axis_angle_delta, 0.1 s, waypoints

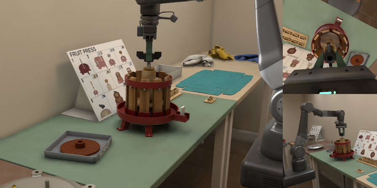R 569 -15 267, 0 0 -100, -46 89 0, 36. Base. Camera -51 1274 542, 43 -86 -28, -89 -45 2

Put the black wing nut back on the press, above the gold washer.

position: 0.0 0.0 -0.5; rotation: -0.19 0.27 -0.95 0.5; gripper: 2.5
base: 0.0 0.0 0.0
